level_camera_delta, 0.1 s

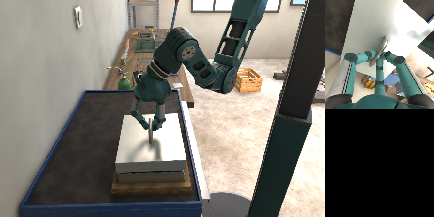R -25 390 591, 0 100 0, 100 0 4, 5, tips 0 -20 152, 5 3 153, -6 3 152. Base. Camera 1485, 0 49 87, 100 0 0

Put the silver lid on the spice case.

R500499500500500500502t500516492i479487484m518489486 B500500500
